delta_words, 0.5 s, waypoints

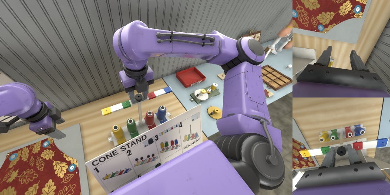R -29 359 265, 0 100 0, 91 0 42, 40. L -349 465 183, 0 100 0, -42 0 91, 59. Base. Head -25 54. Camera 636, 0 81 59, 100 0 0

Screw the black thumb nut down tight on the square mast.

R near 1 cw 6 close 40 L right 0
